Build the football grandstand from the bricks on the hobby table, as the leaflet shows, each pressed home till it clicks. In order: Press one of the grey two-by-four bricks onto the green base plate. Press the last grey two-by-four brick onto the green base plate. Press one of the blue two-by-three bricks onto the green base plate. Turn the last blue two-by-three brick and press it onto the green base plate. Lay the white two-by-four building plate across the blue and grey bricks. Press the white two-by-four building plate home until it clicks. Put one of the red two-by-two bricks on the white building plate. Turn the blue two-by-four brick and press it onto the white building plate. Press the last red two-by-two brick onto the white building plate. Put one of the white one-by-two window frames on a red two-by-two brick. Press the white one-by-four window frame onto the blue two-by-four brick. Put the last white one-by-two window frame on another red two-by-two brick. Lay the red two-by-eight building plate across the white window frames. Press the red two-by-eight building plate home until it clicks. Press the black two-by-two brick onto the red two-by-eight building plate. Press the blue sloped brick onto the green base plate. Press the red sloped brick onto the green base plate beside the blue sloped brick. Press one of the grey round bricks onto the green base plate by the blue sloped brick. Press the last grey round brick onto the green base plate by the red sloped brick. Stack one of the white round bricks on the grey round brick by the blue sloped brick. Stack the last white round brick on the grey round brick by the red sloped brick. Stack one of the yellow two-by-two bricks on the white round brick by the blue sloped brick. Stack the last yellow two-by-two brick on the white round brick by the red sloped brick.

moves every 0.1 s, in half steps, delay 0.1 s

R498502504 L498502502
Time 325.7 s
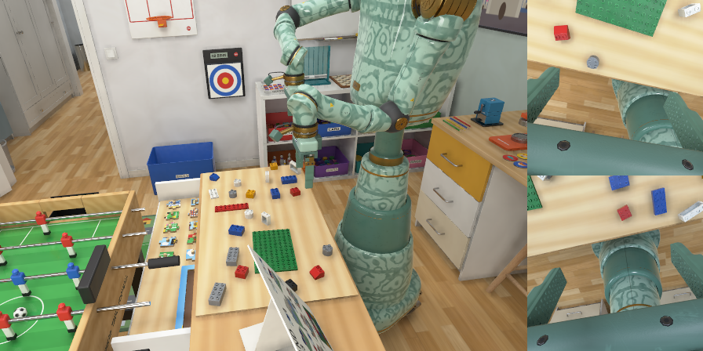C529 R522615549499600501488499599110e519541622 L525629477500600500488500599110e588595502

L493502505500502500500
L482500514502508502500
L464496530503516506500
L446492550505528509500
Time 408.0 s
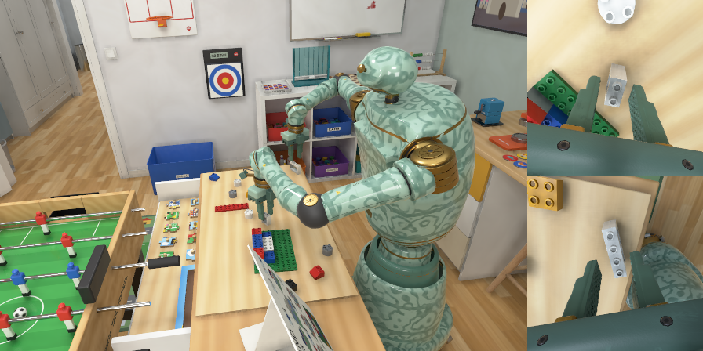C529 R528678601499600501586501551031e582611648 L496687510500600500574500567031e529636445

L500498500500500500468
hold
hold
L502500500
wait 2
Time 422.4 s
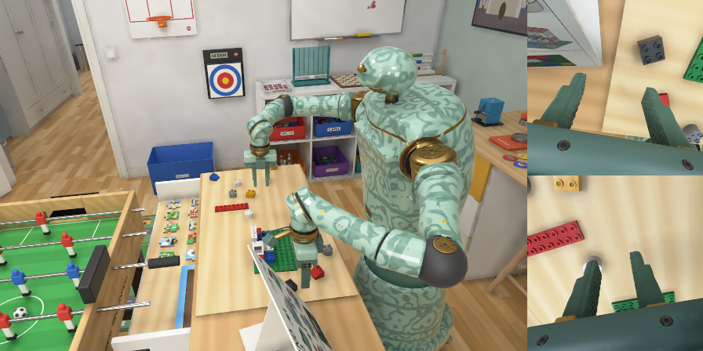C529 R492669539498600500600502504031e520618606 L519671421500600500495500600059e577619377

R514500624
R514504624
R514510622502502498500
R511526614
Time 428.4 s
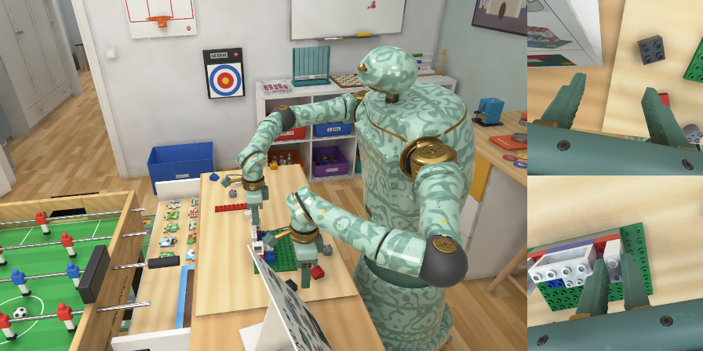C529 R487675486499600499494501600014e513613553 L519671421500600500495500600059e577619377

R500514500
R502516500
hold
hold
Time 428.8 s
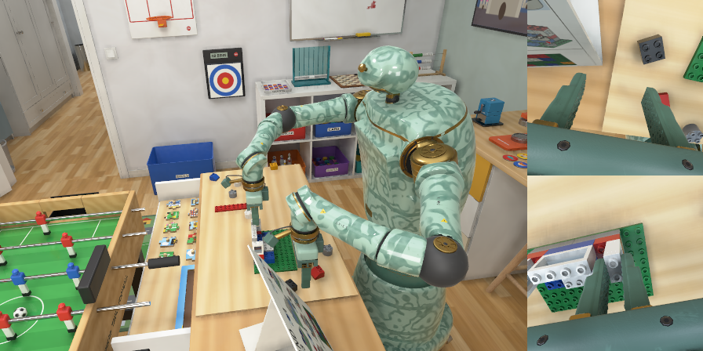C529 R486675486499600499494501600014e513614553 L519671421500600500495500600059e577619377

R502508500
R502502500500498500510
R502502500500498500508
hold
hold
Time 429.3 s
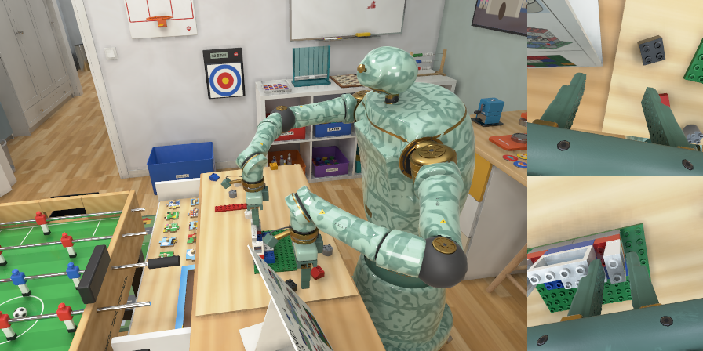C529 R487676486499600499493501600024e513614553 L519671421500600500495500600059e577619377

R500494500
R500480500
R502468502
R501468510500502500500
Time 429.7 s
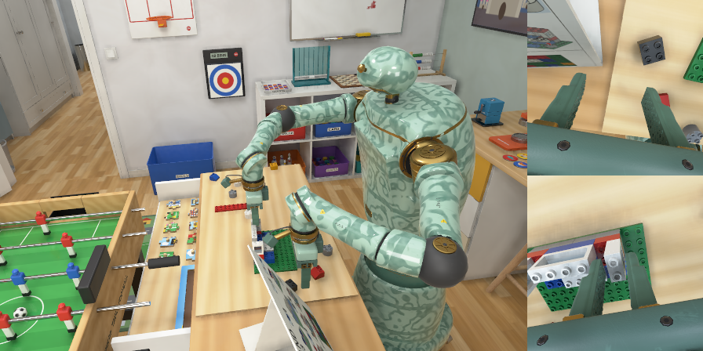C529 R486674486499600499493501600022e513613553 L519671421500600500495500600059e577619377

R497478522
R490488549500504500500
R487494577500506500525
R483498599500508500500e493504592
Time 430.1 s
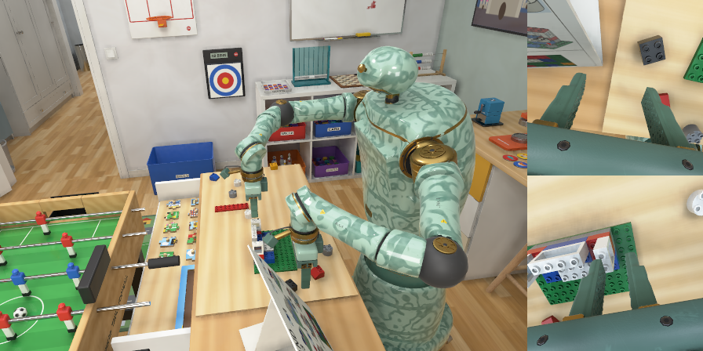C529 R485669494499600499496501600022e511609564 L519671421500600500495500600059e577619377

R481500611502508500500e501504599
R480500617502508498500e509500600
R480498617500510498500
R480500619500510500500
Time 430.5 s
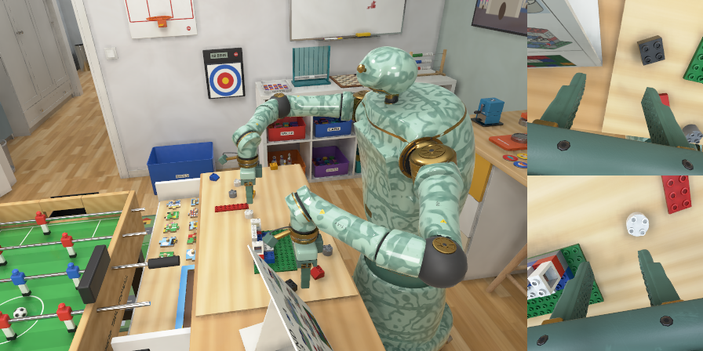C529 R481669515499600499501501600047e512610581 L519671421500600500495500600059e577619377

R480502619502510500500
R480508619502510498500
R481518615502508498500
R482538607502508500500
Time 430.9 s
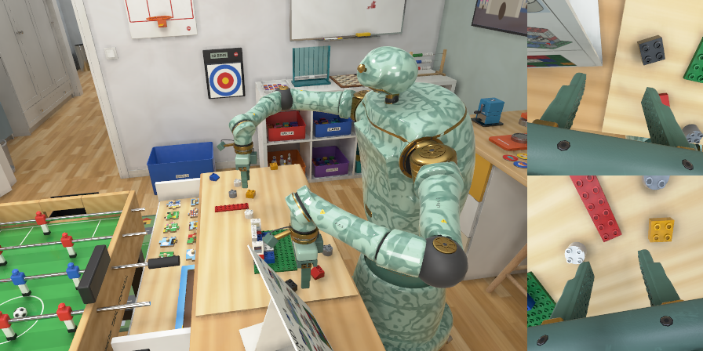C529 R477670541500600499509501600047e517609601 L519671421500600500495500600059e577619377

R483552597502508500500
R488546569500506500500
R493530541
R498514520502502500500
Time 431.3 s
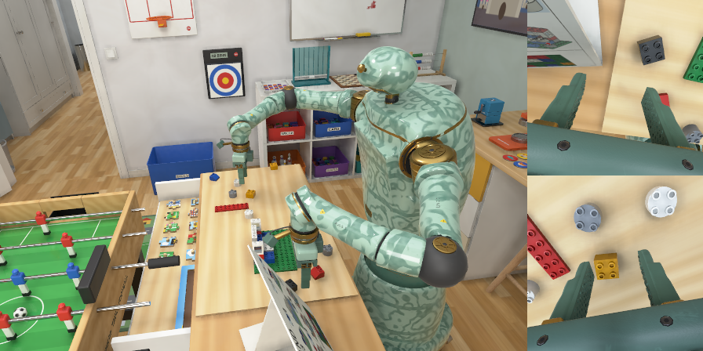C529 R473680562500600499514501599047e524614613 L519671421500600500495500600059e577619377

R500504504
hold
hold
B500500501
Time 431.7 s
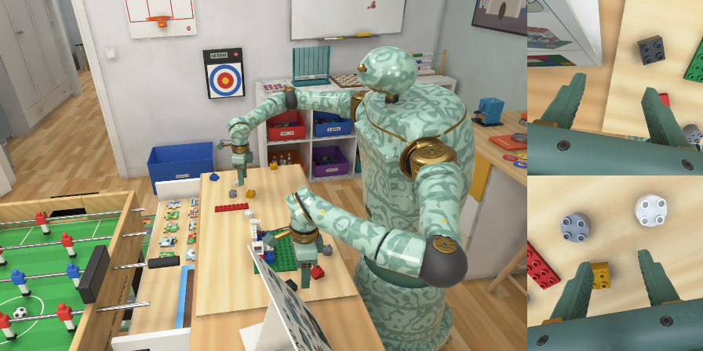C529 R472681564500600500515500599047e524614613 L519671421500600500495500600059e577619377

B500496510
B500491527
B499485544
B499481555
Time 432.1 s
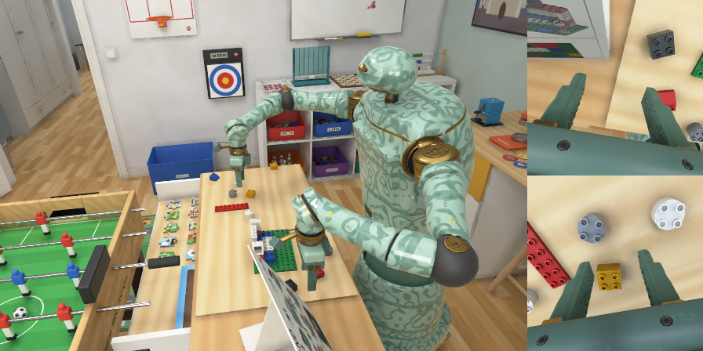C529 R469681556500600500507500600047e516614609 L526671417500600500487500599059e587619377

B500479559
B500481557
B500484547
R502498500 B499489532
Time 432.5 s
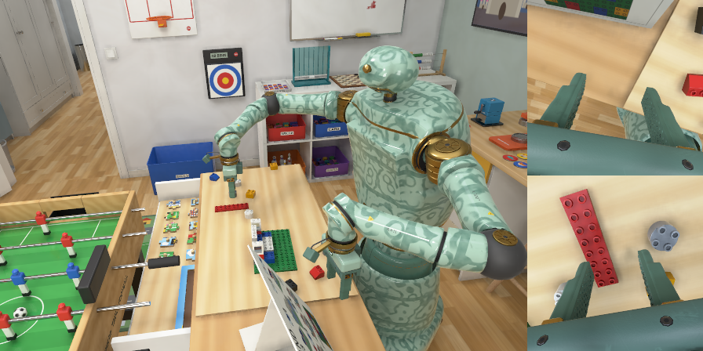C529 R463681537500600500490500600047e501614597 L543671410500600500471500596059e610619381

B499495514
hold
hold
hold
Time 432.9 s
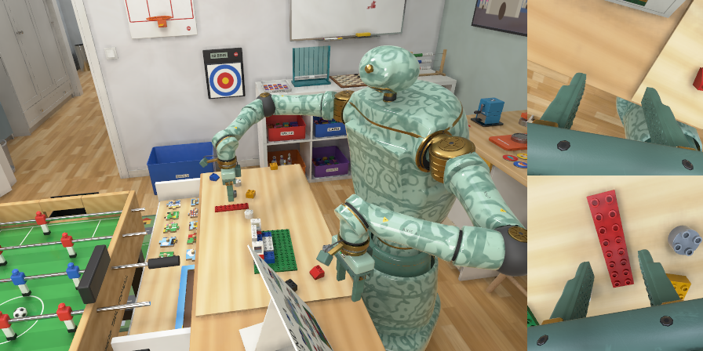C529 R462681535500600500488500599047e499614596 L545671410500600500468500595059e613619382

hold
R500506498
R500514496
R501522494
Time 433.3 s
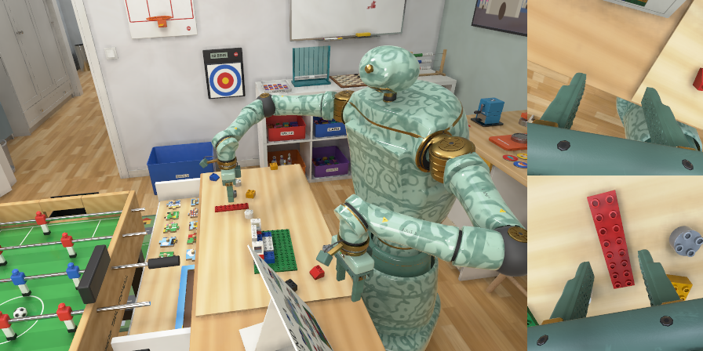C529 R462683534500600500488500599047e499615595 L545671410500600500468500595059e613619382

R501522494500498502500
R500514498
R502504500
hold
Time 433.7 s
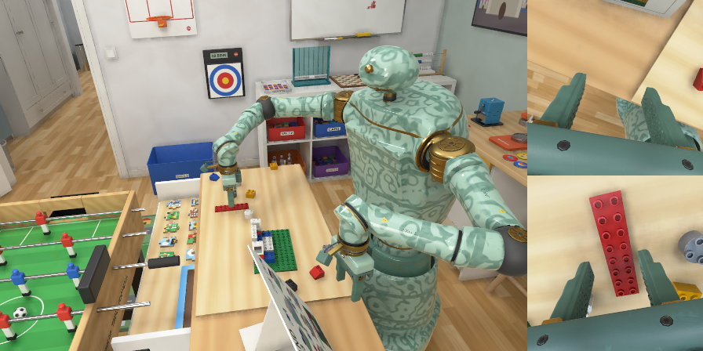C529 R462686534499600500487499599047e498617594 L545671410500600500468500595059e613619382

hold
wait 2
R500510502500502500500
R497522506
R497530506
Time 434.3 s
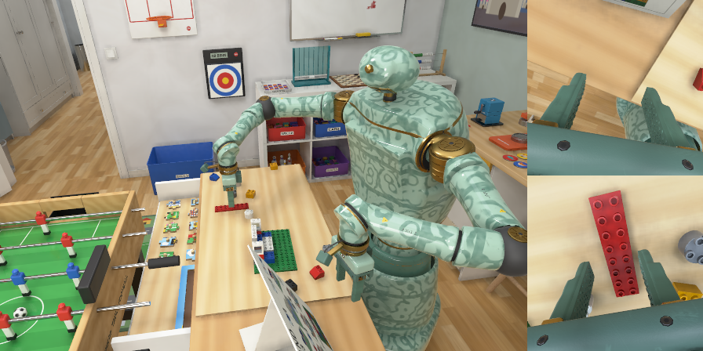C529 R462688534499600500488499599047e499618594 L545671410500600500468500595059e613619382

R500530502
R502520500500502500500
R502508500
hold
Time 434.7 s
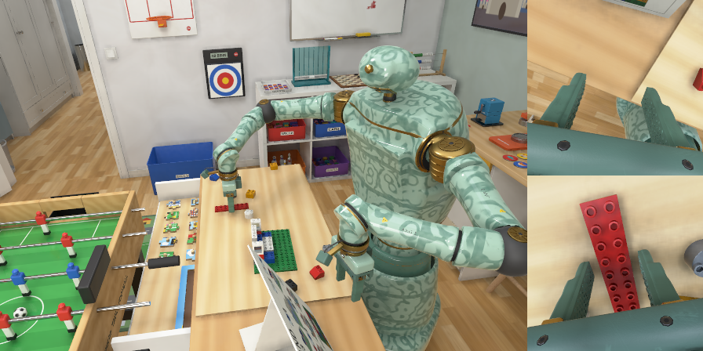C529 R462693534499600501488499599047e499620594 L545671410500600500468500595059e613619382

hold
R500500500500500500460
R500500500500500500460
R502500500500500500467
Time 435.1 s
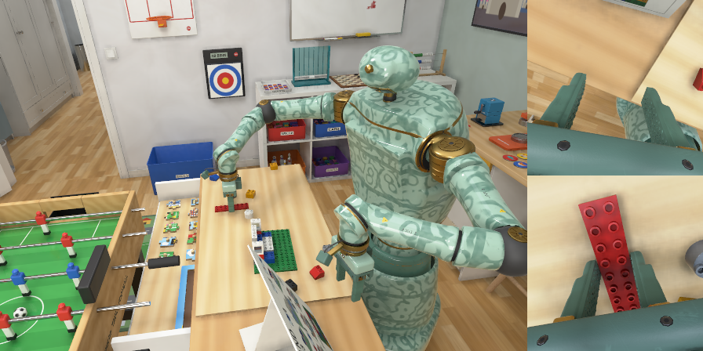C529 R462694534499600501489499599031e499620594 L545671410500600500468500595059e613619382

hold
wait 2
R502482500
R505460494500504500500
R511430475500518500500
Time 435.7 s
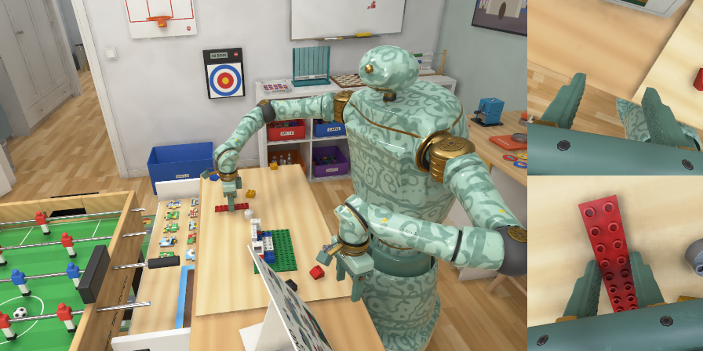C529 R462692534499600501489499599031e499620594 L545671410500600500468500595059e613619382

R520410452500536500500
R531406427500554500500
R539414408500568500500
R544440398500574498500
